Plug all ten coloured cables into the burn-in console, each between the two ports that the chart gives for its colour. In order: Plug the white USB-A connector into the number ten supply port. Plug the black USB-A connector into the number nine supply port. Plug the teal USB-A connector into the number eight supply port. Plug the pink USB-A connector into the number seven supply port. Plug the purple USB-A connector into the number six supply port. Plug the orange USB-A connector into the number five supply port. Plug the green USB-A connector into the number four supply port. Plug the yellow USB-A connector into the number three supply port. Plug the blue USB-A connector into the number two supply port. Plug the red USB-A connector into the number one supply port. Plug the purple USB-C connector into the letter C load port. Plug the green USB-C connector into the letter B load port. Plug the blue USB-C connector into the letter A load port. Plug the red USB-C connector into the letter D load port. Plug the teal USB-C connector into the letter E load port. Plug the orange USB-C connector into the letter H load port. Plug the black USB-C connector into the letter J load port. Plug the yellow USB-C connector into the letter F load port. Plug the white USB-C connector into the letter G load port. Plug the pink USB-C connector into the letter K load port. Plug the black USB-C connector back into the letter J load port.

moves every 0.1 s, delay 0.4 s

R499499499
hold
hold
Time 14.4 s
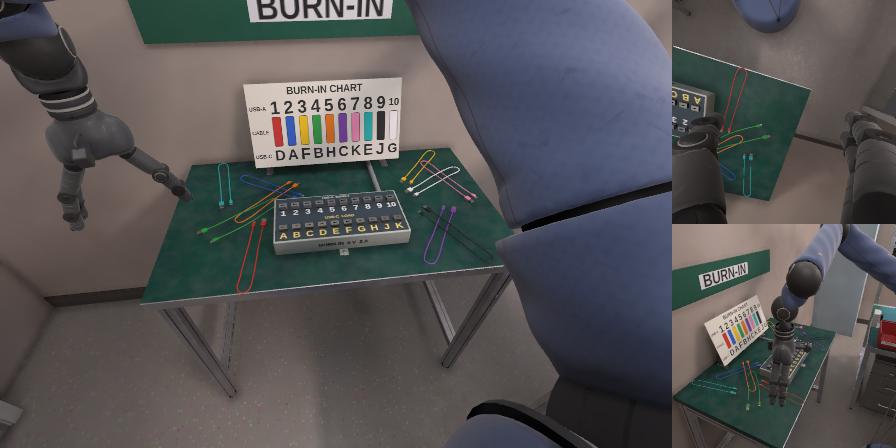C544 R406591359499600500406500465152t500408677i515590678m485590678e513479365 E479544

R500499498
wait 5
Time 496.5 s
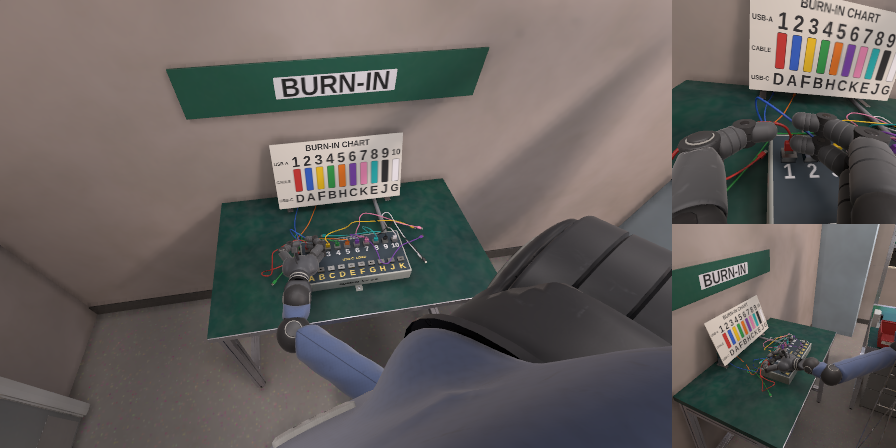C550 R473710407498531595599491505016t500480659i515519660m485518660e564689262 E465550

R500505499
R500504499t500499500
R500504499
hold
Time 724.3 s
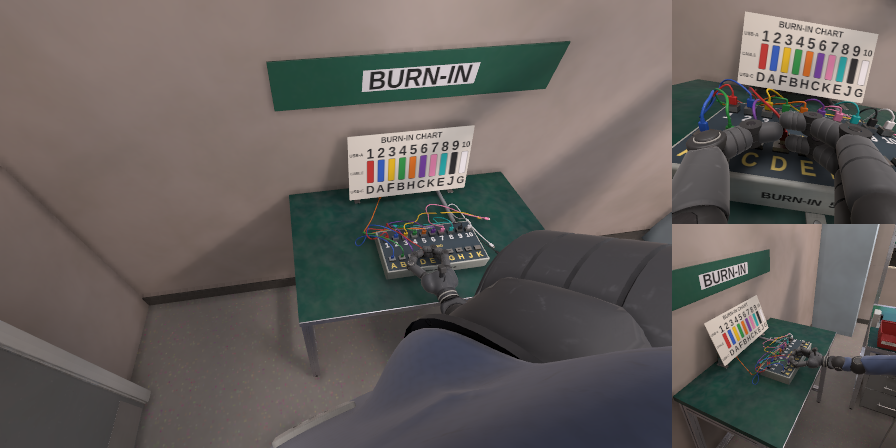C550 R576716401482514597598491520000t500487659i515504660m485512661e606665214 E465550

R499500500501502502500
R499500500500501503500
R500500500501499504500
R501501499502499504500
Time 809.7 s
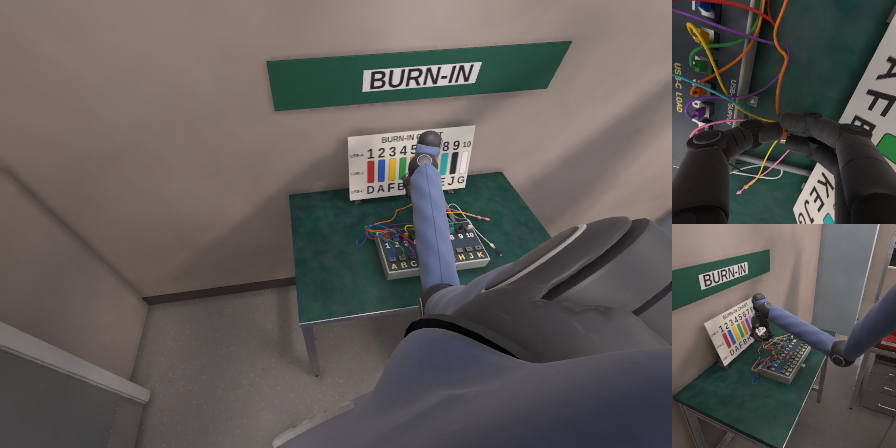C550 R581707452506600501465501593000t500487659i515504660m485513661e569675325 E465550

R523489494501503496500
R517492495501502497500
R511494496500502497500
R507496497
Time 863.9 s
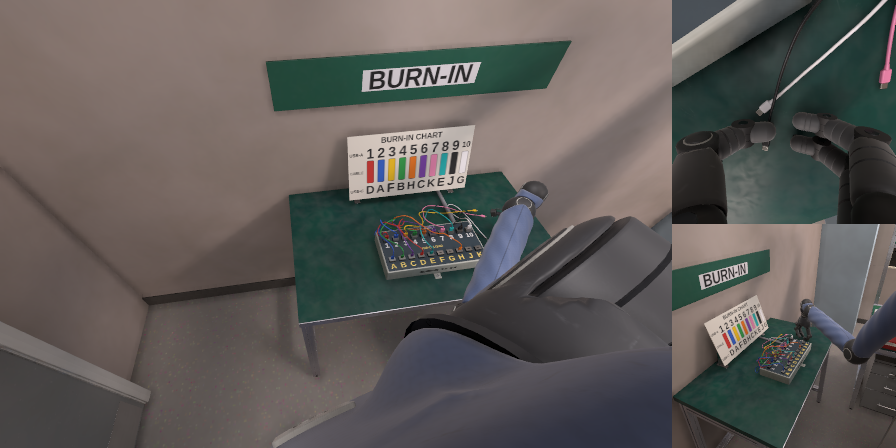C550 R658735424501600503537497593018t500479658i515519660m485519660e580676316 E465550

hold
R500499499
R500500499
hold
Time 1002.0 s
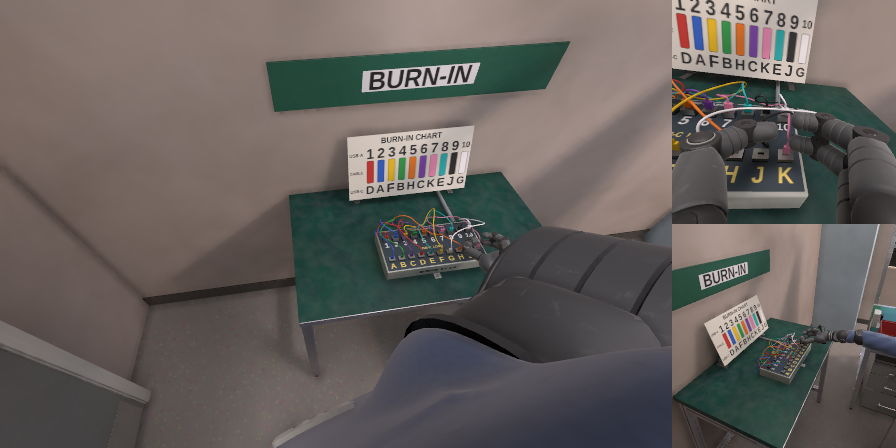C550 R625711411493531595599492509013t500481659i515517660m485517660e603670223 E465550

hold
R499501499
R499501498
hold
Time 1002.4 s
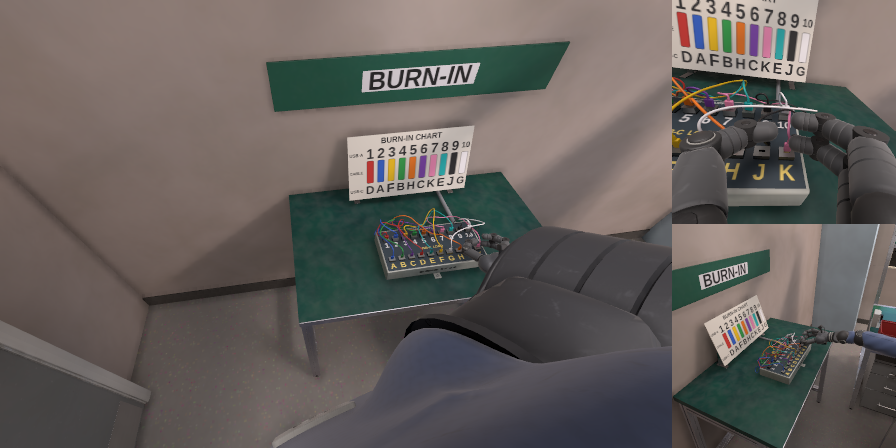C550 R625712410493531595599492509013t500481659i515517660m485517660e602670222 E465550

R498501498
R499501499
R499502500
R499503500
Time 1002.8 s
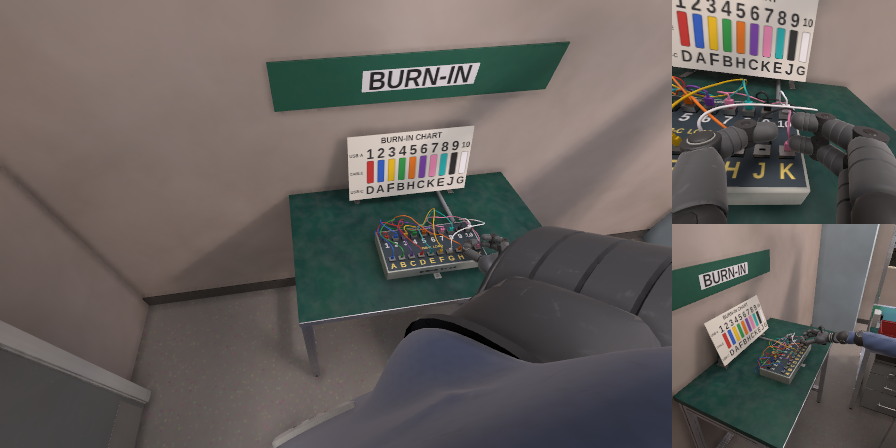C550 R625713410493531595599492509013t500481659i515517660m485517660e602670222 E465550

R499503500500500500500
R499504499
hold
R499505499
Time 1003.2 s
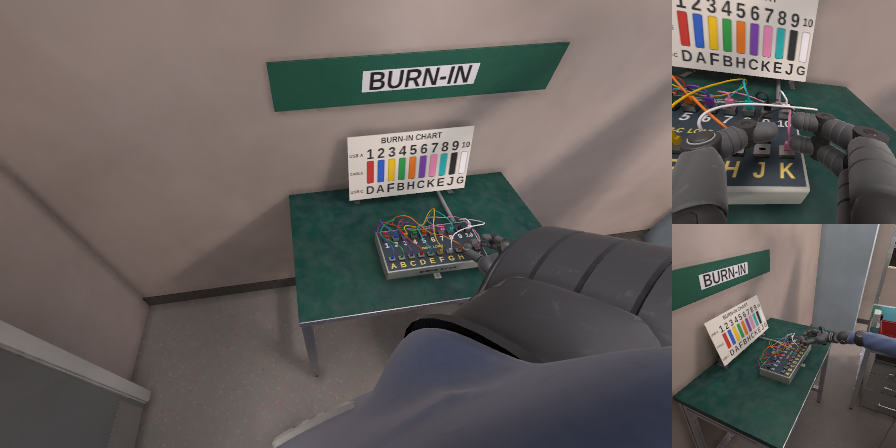C550 R625713410493531595599492509013t500481659i515517660m485517660e602670223 E465550

R499506500
hold
hold
hold
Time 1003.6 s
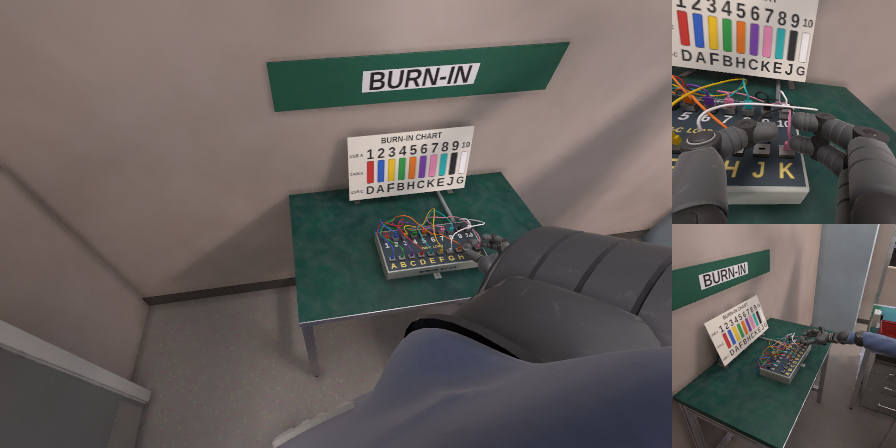C550 R625713410494530595599491509013t500481659i515517660m485517660e602670223 E465550

R499502499
R499498498
R501495496
R503491494
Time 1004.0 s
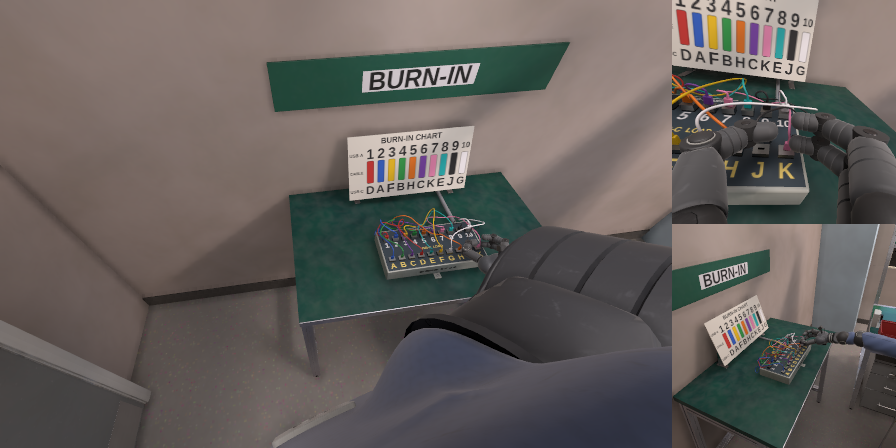C550 R625713410494530595599491509014t500481659i515517660m485517660e602670223 E465550

R503489491
R502490488
R503492487
R503493488
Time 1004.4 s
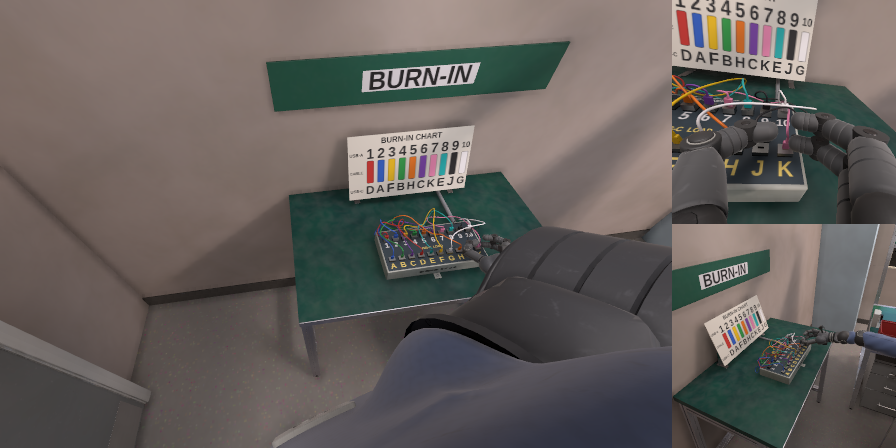C550 R626712408493531595599492509013t500481659i515517660m485517660e603669221 E465550

R501495493
hold
hold
hold
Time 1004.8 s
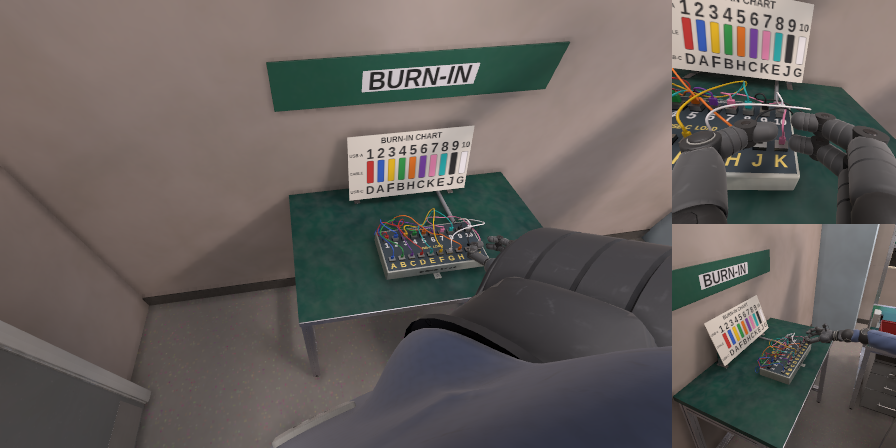C550 R628708404494531595599492509013t500481659i515517660m485517660e603667216 E465550

R495498499
R491498497
R487497496
R485497495
R487498496
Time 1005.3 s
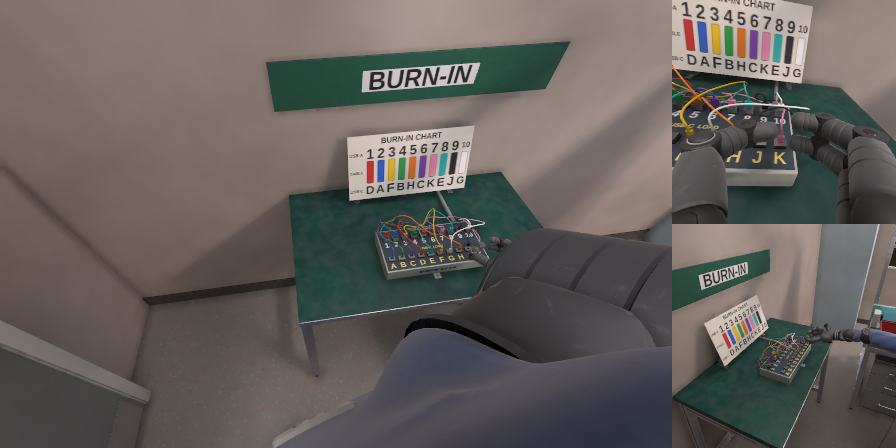C550 R628708403493531595599492509013t500481659i515517660m485517660e603667215 E465550

R491499498
R495498500
hold
hold
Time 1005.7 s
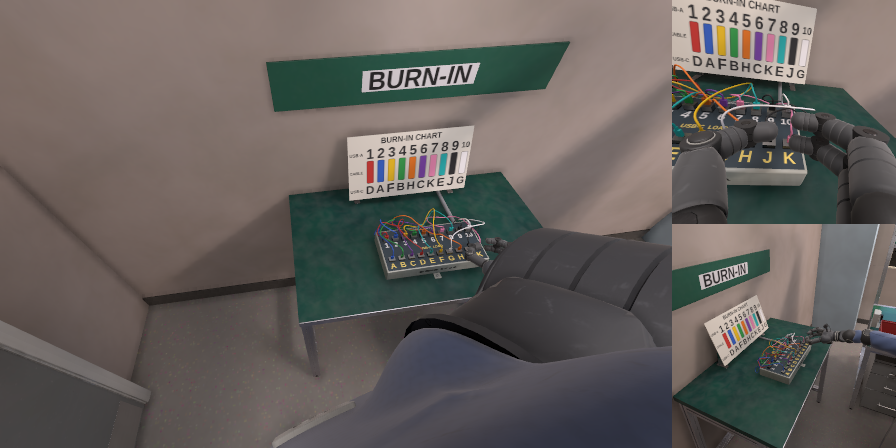C550 R622707401493531595599492509013t500481659i515517660m485517660e599668213 E465550

R499495500499499498500
R498491500498499494500
R497490502495496485500e522490502
R496492503491494475500e532486505
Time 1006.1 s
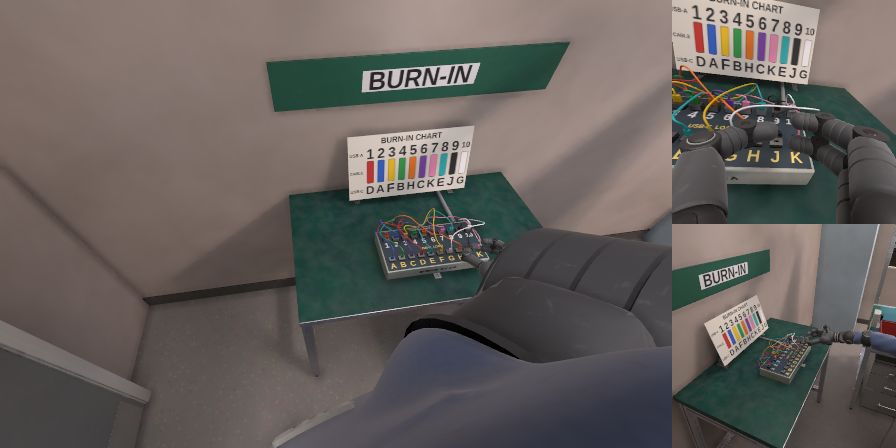C550 R621707401493531595599492509013t500481659i515517660m485517660e599668213 E465550

R495493505488492466500
R494495506486492461500
R493496505484494461500
R493498504484497463500e512502522
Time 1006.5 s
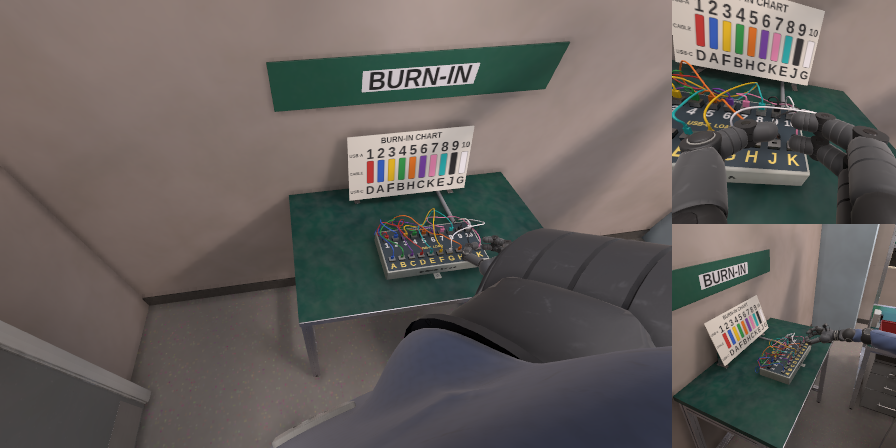C550 R621704402495537593596477514013t500481659i515517660m485517660e607664213 E465550

R493499504485499469500e505507524
R494499504486502478500e501509526
R496500503487504484500e502508528
R497499503488504486500e507506531
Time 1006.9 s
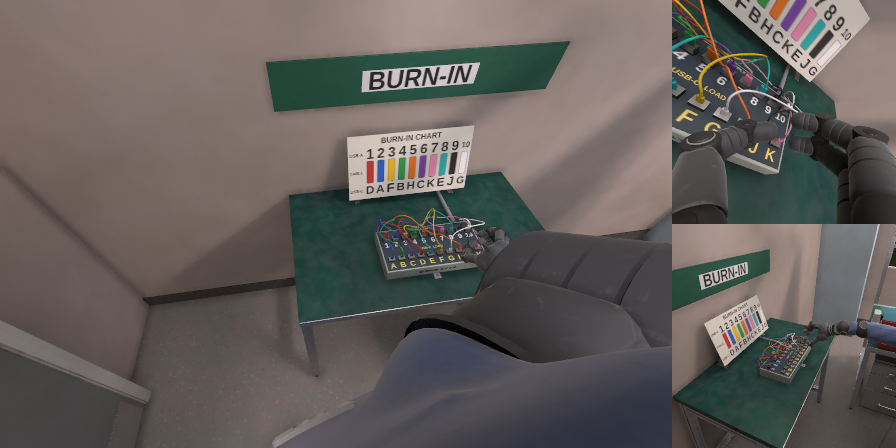C550 R619703403511554583568435533013t500481659i515517660m485517660e615661219 E465550

R496500503488504487500
R496501503485503489500
R497502505477504493500
R497501507471505497500
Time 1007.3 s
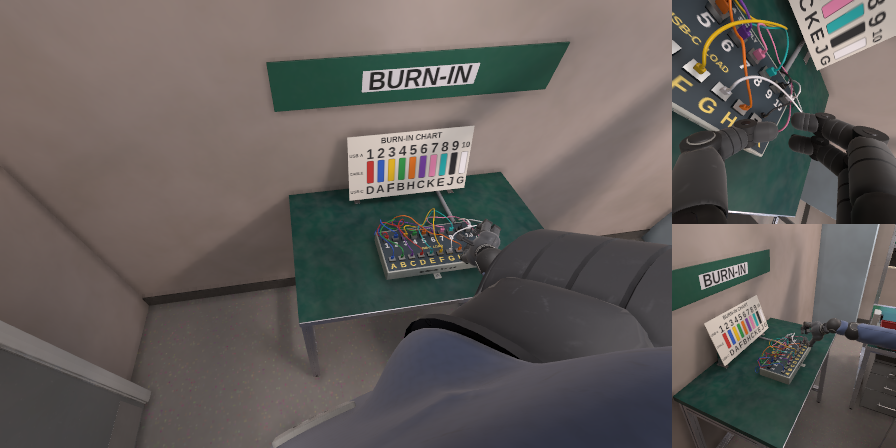C550 R618704404531563571546424546013t500481659i515517660m485517660e618664230 E465550

R498498507474503501500
R498498504483499504500
R498499501491497507500
R499500500495497508500e418535517
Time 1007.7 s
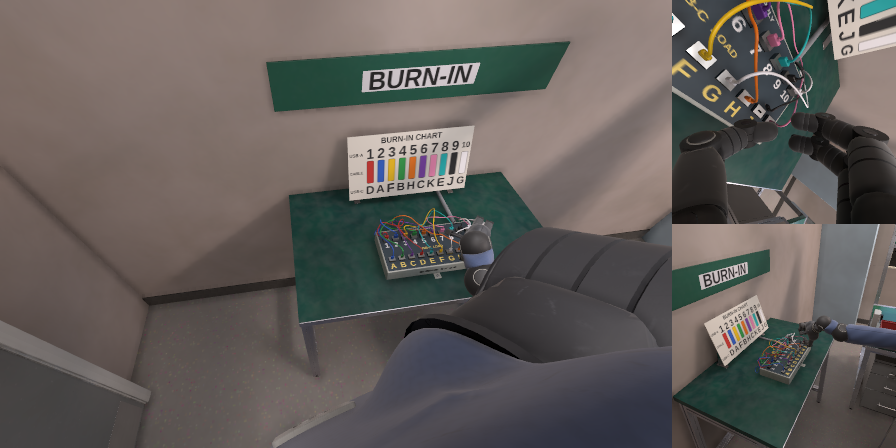C550 R617705406542574551539434564013t500481659i515517660m485517660e623665250 E465550

R500501500495497508500
R501501501495497507500
R502502501495497506500
R502501501495496506500e465507530
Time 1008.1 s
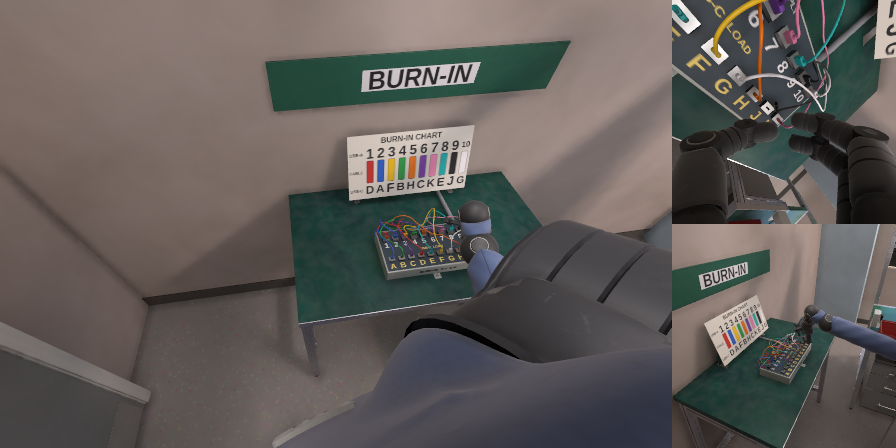C550 R617705406535587534540453578013t500481659i515517660m485517660e589683258 E465550

R501500501496494508500e460505534
R500501500498492509500
R500502501500491510500e446499543
R500505501500492508500
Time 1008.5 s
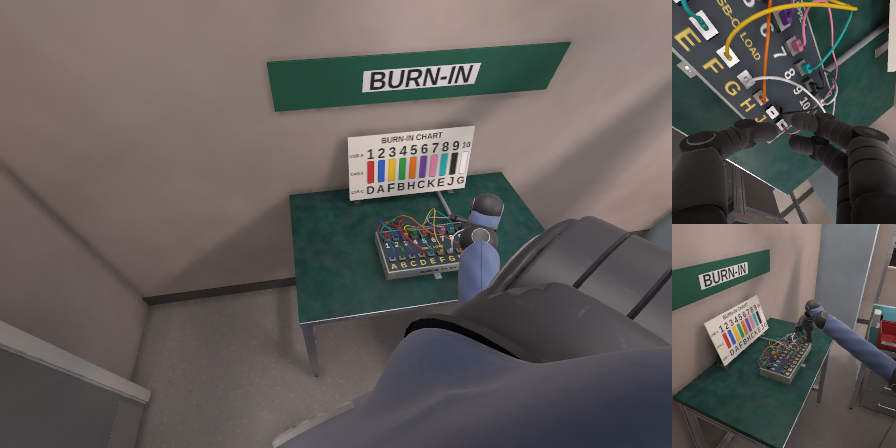C550 R618706407523593530540463584013t500481659i515517660m485517660e566689270 E465550

R500507502
R501507501500499500500
hold
hold
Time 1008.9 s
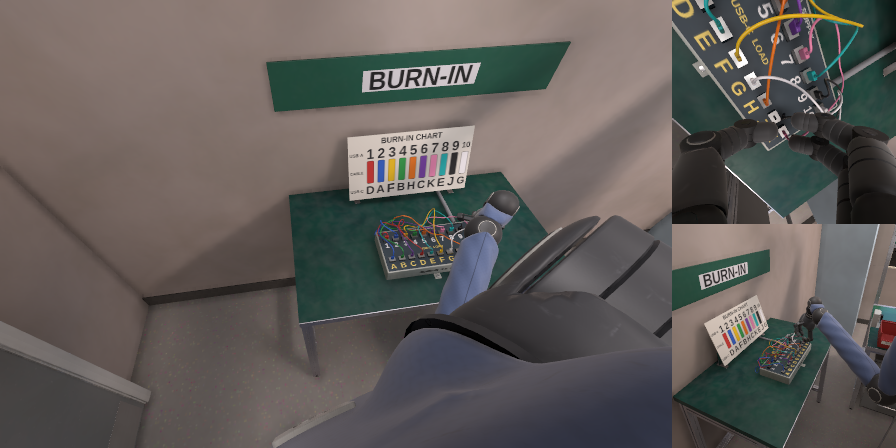C550 R617708407505595530534470589013t500481659i515517660m485517660e543689287 E465550

hold
hold
hold
hold
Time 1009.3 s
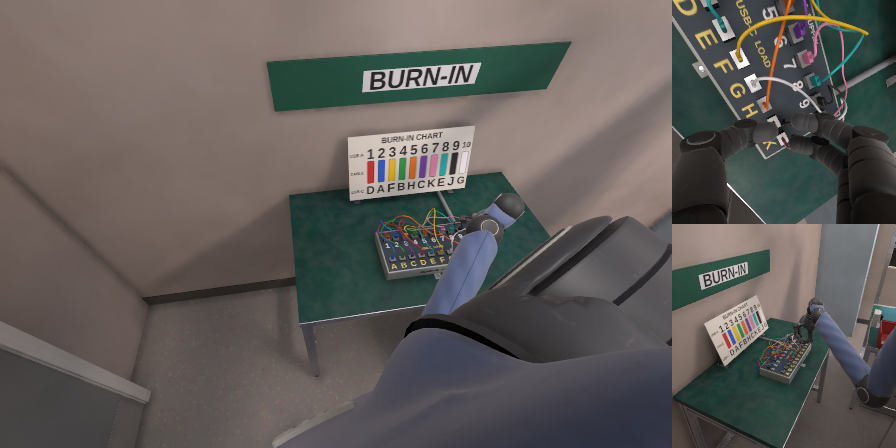C550 R617711408503595530532471590013t500481659i515517660m485517660e542689288 E465550

R501498498
hold
hold
hold
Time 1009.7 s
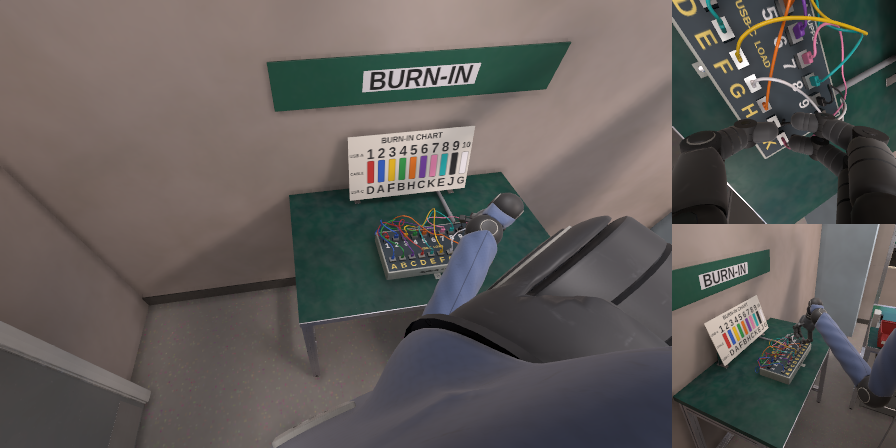C550 R618710408503595530532471590013t500481659i515517660m485517660e543689288 E465550

R500500499500501500500
R500502500
R500503501500502500500
R500504501
R501504500
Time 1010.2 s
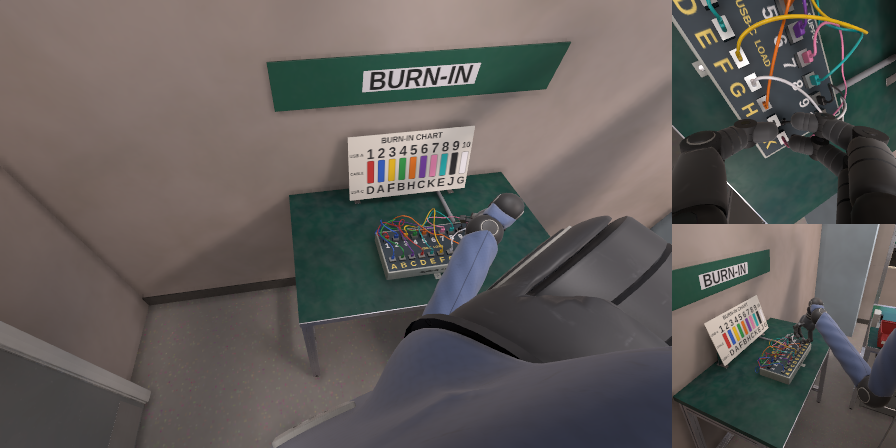C550 R618711408504595530533471590013t500481659i515517660m485517660e543689288 E465550

R500504500
R500504500
R500504500
R500503500
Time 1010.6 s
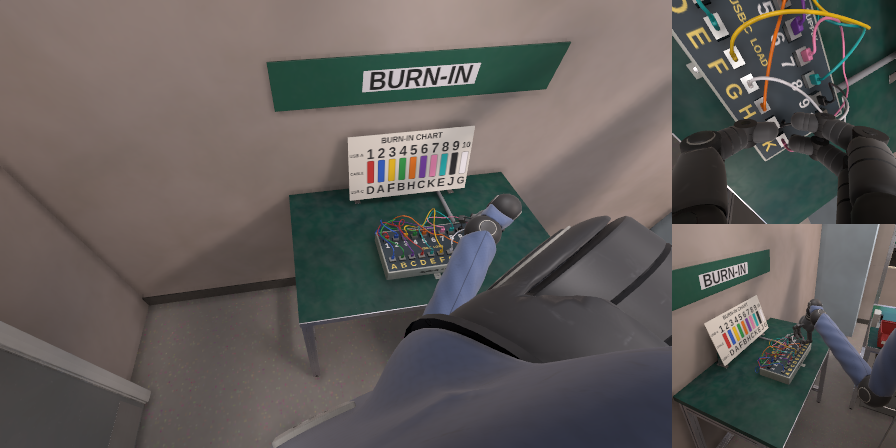C550 R618713409504595529534471589013t500481659i515517660m485517660e543689287 E465550

R499503501
R500504501
R500504500
R500503500
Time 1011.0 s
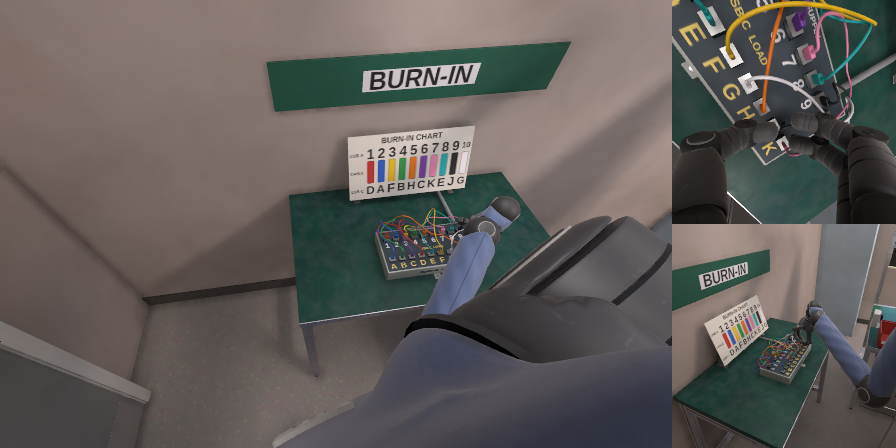C550 R618715409504595529534471589013t500481659i515517660m485517660e542689288 E465550

R499503500
R500502500
R500501500
R500500500
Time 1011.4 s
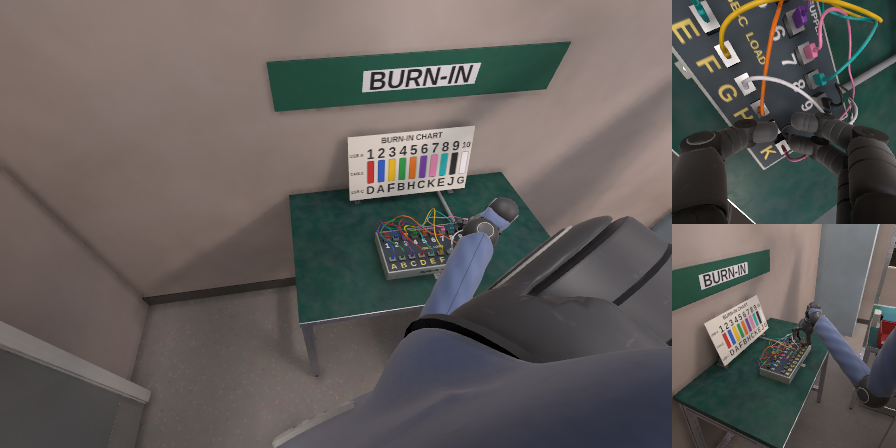C550 R618718410504595529534471589013t500481659i515517660m485517660e541689288 E465550

hold
hold
R500496498
R499494497
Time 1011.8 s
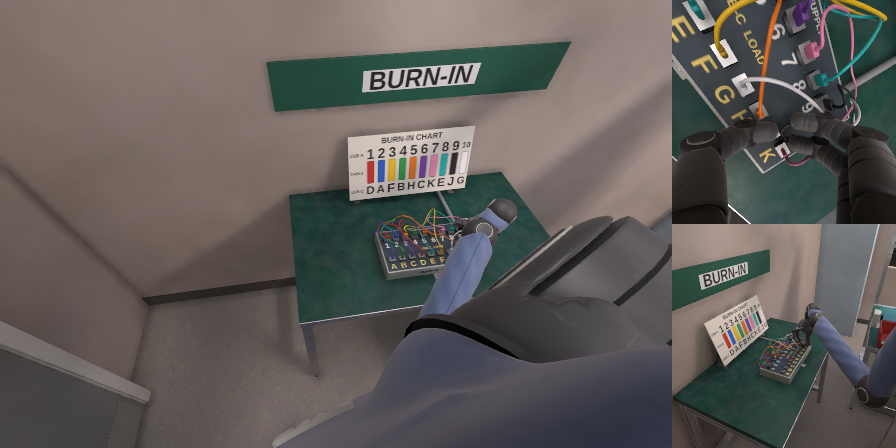C550 R618719410504595529534471589013t500481659i515517660m485517660e541689289 E465550

R499491496
R499488495
R500486495
R500485495
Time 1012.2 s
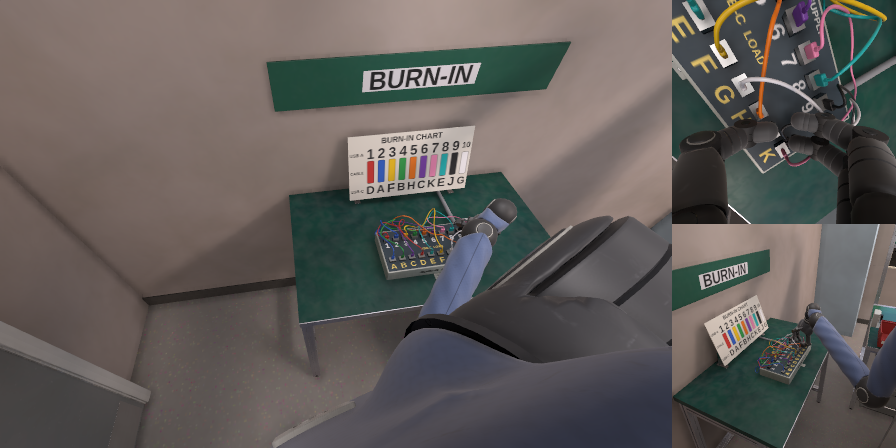C550 R618718410504595529534471589013t500481659i515517660m485517660e541689288 E465550

R500486495
R499488495
R499491496
R500494498
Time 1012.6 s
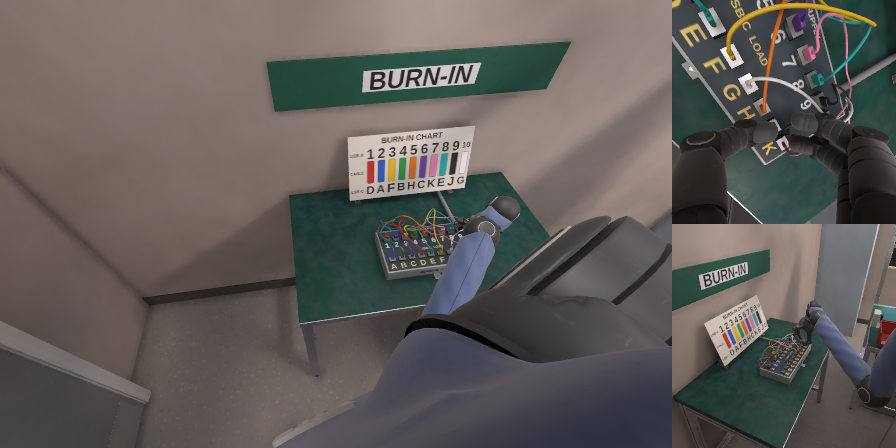C550 R618713409504595530534471589013t500481659i515517660m485517660e543689287 E465550

hold
R500498498
R500498498
hold
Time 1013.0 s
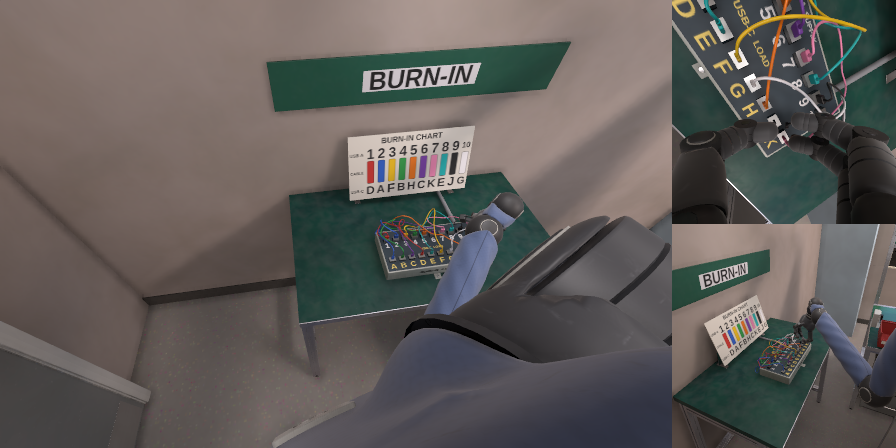C550 R618710408504595530534471589013t500481659i515517660m485517660e544689287 E465550

R500498499
R500498502498501497500
R499498504496503493500
R499499504496504492500e553500479
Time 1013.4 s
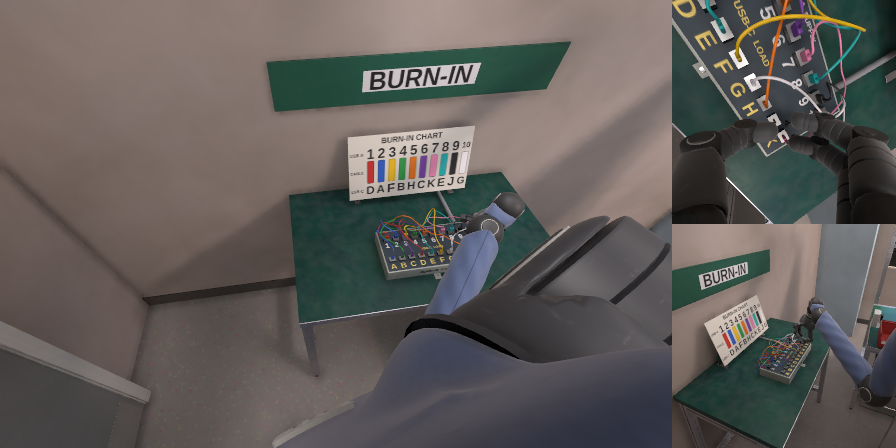C550 R618710407504595530534471589013t500481659i515517660m485517660e544689287 E465550

R499501503497503493500e540498487
R498503502498502495500
R498503501
R499504500
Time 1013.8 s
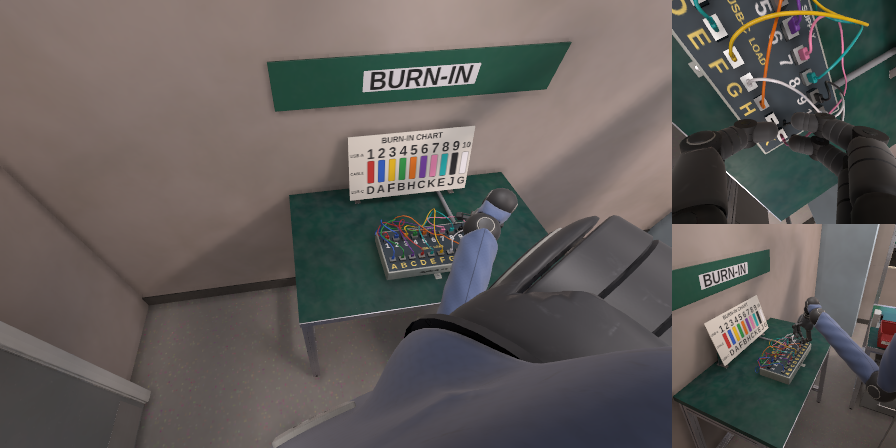C550 R618710409513596524535472589013t500481659i515517660m485517660e561689279 E465550

R499504501
R500504500
R501504500
R501504500
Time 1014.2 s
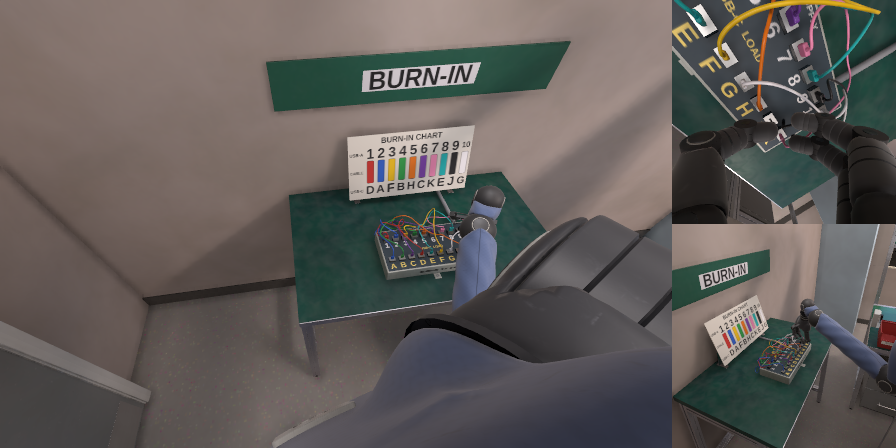C550 R617711410518596522536473589013t500481659i515517660m485517660e568688277 E465550

R501503500
R501503500
R501504500
R501504499
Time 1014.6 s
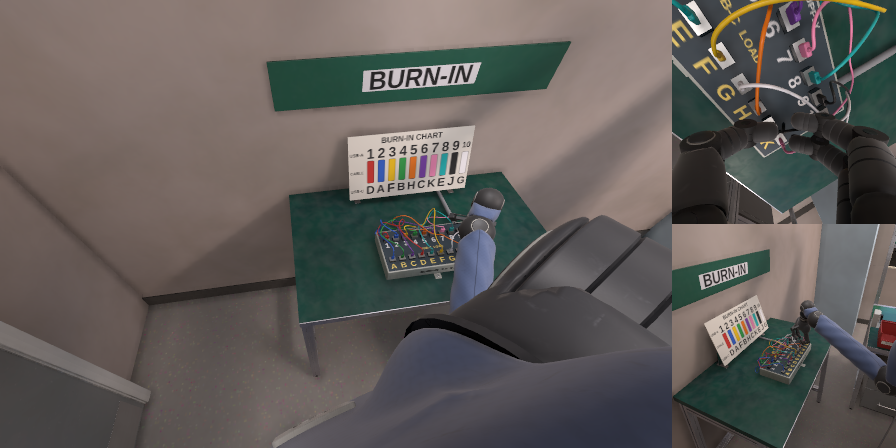C550 R618714411518596522536473589013t500481659i515517660m485517660e567688277 E465550

R501504499
R502503499
R502502499
R502501499
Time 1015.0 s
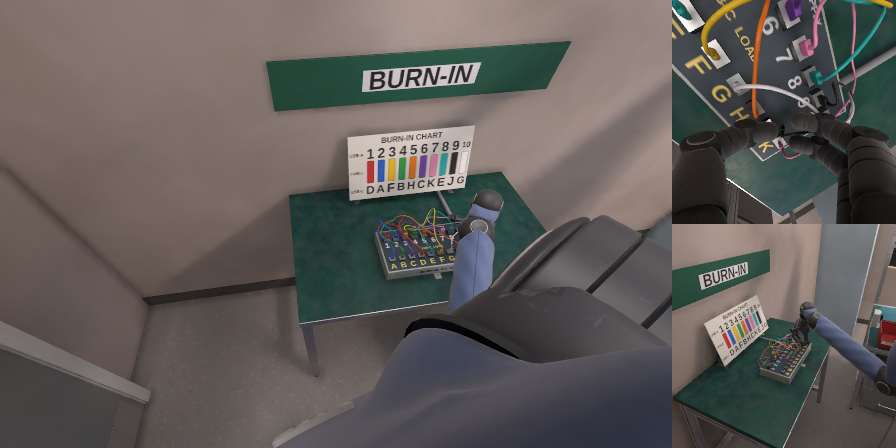C550 R618716411518596522536473589013t500481659i515517660m485517660e566688277 E465550

R502501499
R502501499
hold
R500499499
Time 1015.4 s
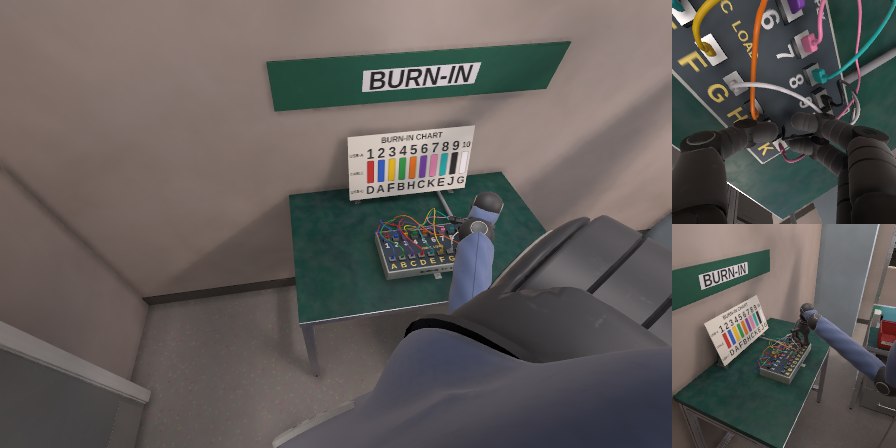C550 R619718411518596522536473589013t500481659i515517660m485517660e565689277 E465550

hold
hold
R501498499502500502500
R501499499504499505500
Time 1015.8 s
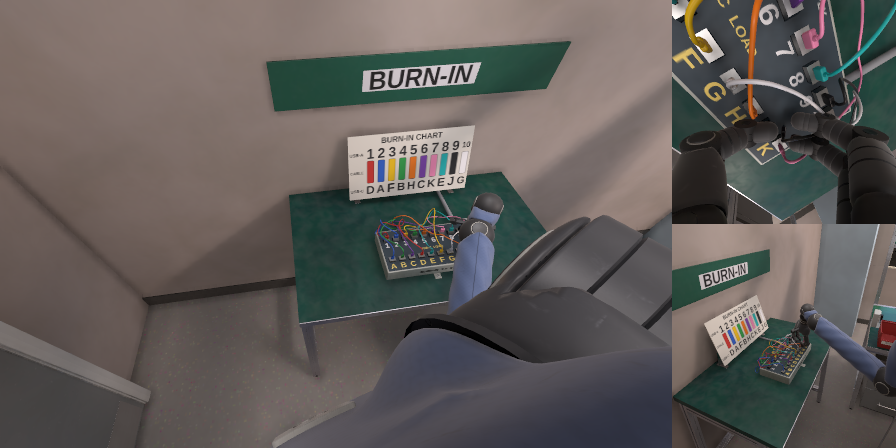C550 R620719411518596522536473589013t500481659i515517660m485517660e565689277 E465550

R499499499503499504500
hold
hold
R501499498
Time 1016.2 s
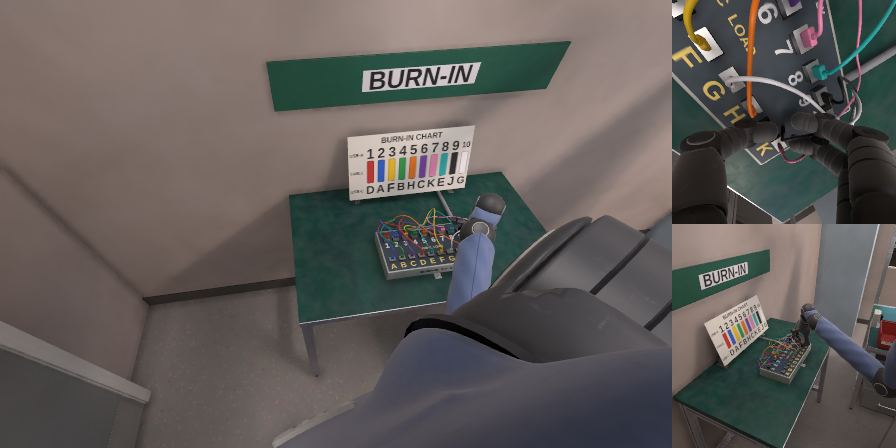C550 R620719412514596525536471589013t500481659i515517660m485517660e556689281 E465550

hold
hold
hold
R499498499
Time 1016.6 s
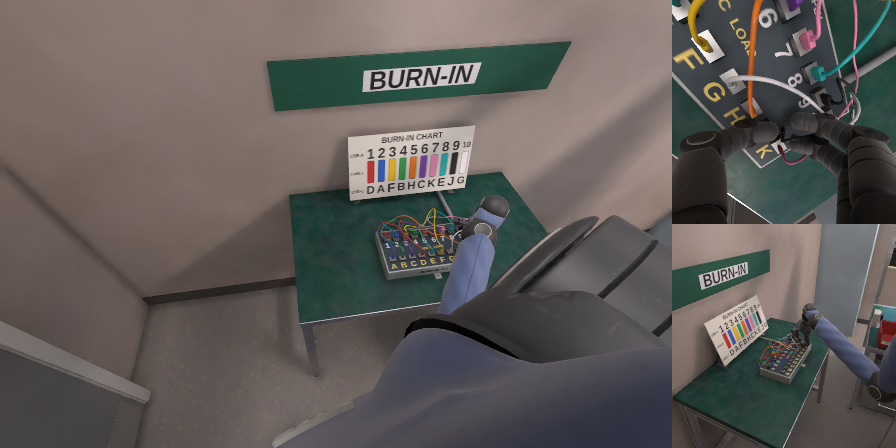C550 R620719411513596526536471589013t500481659i515517660m485517660e554689281 E465550

hold
hold
Rt500504500i500496501m500496500
Rt500505500m500495500
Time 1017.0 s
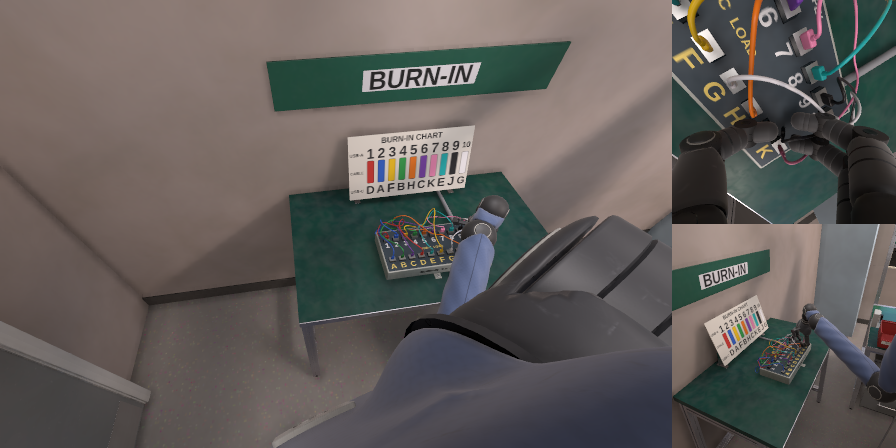C550 R620719412513596526536471589013t500481659i515517660m485517660e555689281 E465550

Rt500505500i500495500m500495500
Rt500504500i500494500m500495500
Rt500504500i500494500m500495500
Rt500504500i500495500m500494500
Rt500504499i500494499m500494499
Rt500500499i500494499m500499499
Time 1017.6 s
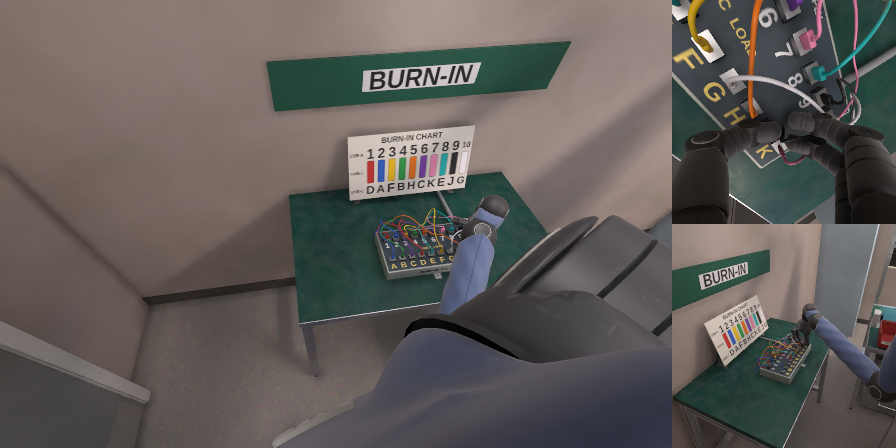C550 R620719412513596526536471589004t500486659i515513660m485512660e555689281 E465550

Rt500502498i500498499m500497498
Rt500504497i500499499m500495497
Rt500506497i500498498m500494497
hold
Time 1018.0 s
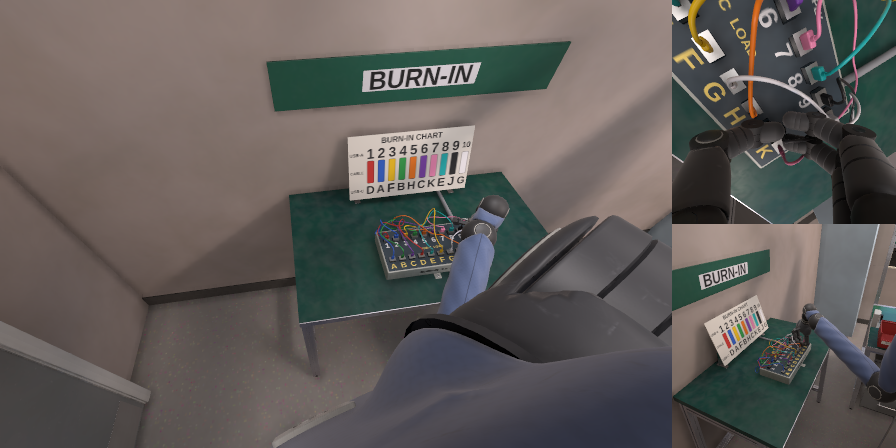C550 R620719412513596526536471589000t500489660i515506660m485509662e555689281 E465550

hold
R499496498t500507496m500492496
R499494498i500498499
R500493498500499500500
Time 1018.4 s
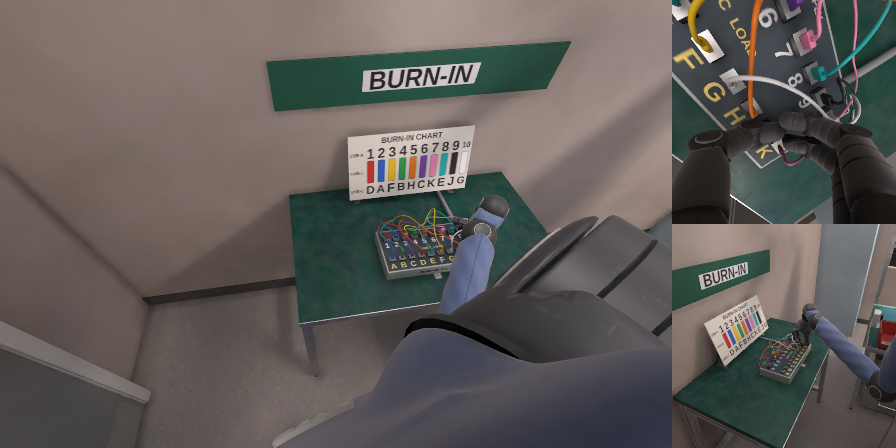C550 R620719412513596526536471589000t500489659i515504659m485509661e555689281 E465550

R500493498500497501500
R499493497499492502500
R499494497497489502500
R500495497497488501500
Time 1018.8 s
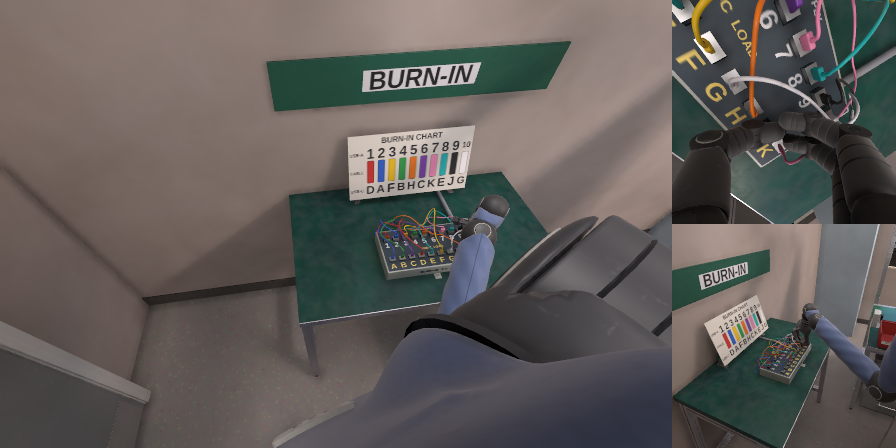C550 R620718411513596526536471589000t500489659i515503659m485510661e555689281 E465550

R500495497497488501500
R500496496497488502500
R500496497497489502500
R499497497497489502500
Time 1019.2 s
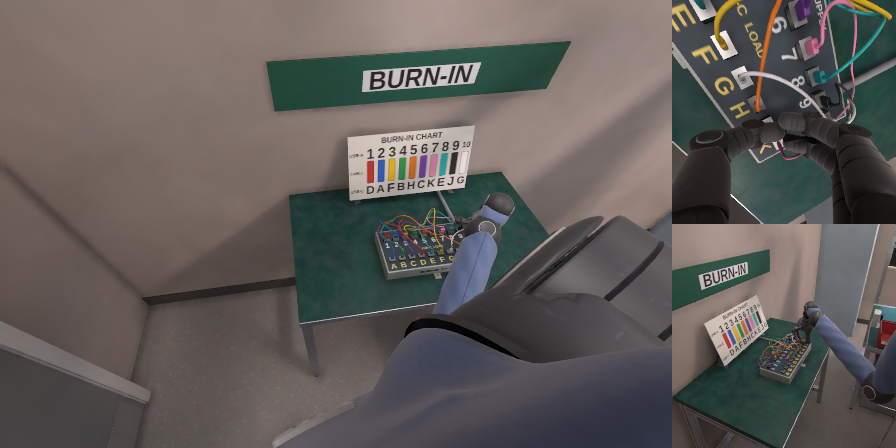C550 R619716411508596525527474592000t500489659i515503659m485510662e550689286 E465550

R500497497497488502500
R500498496497488502500
R499498496497488502500
R499498496497488502500
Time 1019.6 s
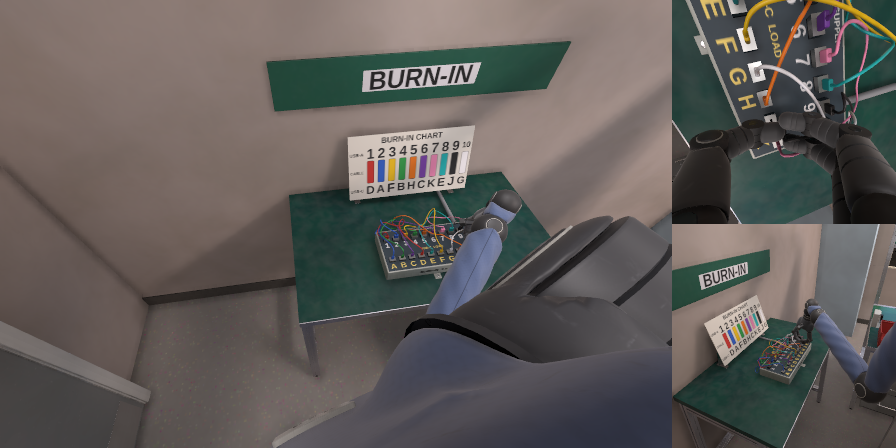C550 R619715409501598521509479597000t500489659i515503659m485510662e545688294 E465550

R499497497497488501500e506497511
R499498497497489501500
R500498496497489502500
R499498496497488502500
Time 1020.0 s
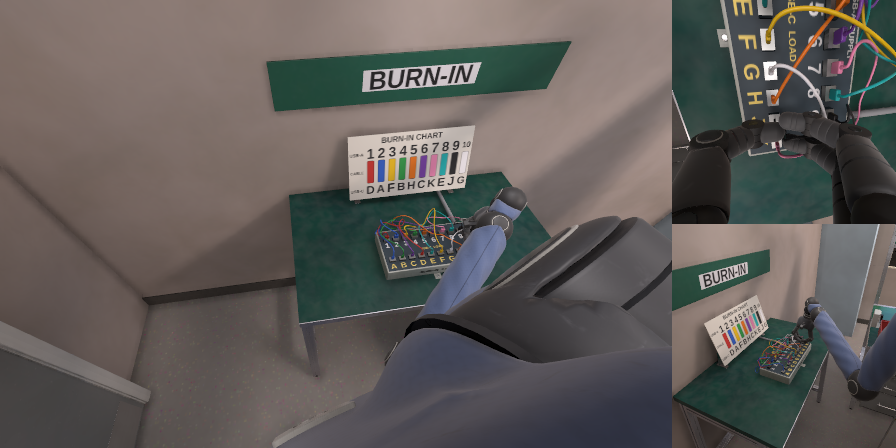C550 R619715408494598517492483598000t500489659i515503659m485510662e542686300 E465550

R498499495497488502500
R497500495497491502500
R498500495498495501500
R499499496499497500500
